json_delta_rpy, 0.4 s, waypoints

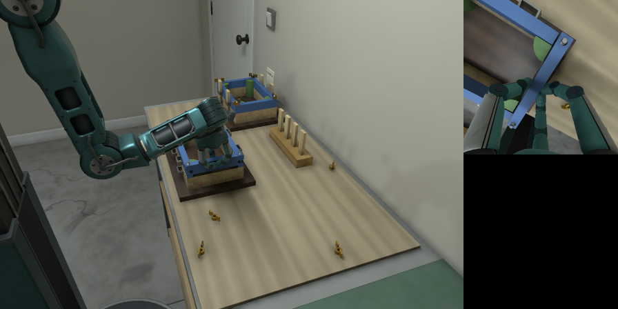R 416 105 116, 14 14 -98, 0 -99 -14, 10, tips 0 -25 155, 7 4 148, -7 4 148. Base. Camera 202 -697 709, 26 79 -56, 95 -32 -2

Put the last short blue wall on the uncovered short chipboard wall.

{"arm": {"position": {"x": -1.0, "y": -0.6, "z": -7.4}, "rotation": {"roll": -0.9, "pitch": -0.4, "yaw": 0.0}, "grip": 0.00, "thumb": {"thumb_x": 0.0, "thumb_y": 29.0, "thumb_z": -14.0}, "index": {"index_x": -13.4, "index_y": -8.0, "index_z": -10.4}, "middle": {"middle_x": 14.0, "middle_y": -8.0, "middle_z": -10.9}}}
